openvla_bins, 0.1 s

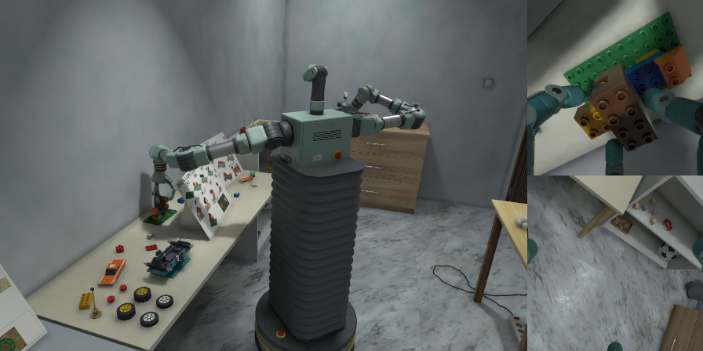R 428 -291 2135, -50 62 60, 32 -51 80, 142, tips 0 -82 147, 71 41 147, -71 41 147. L -511 113 1885, -3 94 33, -33 30 -89, 60, tips 0 36 147, 34 -19 147, -33 -20 147. Base. Camera 901, 2 -93 -37

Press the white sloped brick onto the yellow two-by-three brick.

128 128 128 128 128 128 255 128 128 128 128 128 128 128 128 128 128 121 125 128 128 128 102 128 128 128 128 128 128 129 128 128 128 128 128
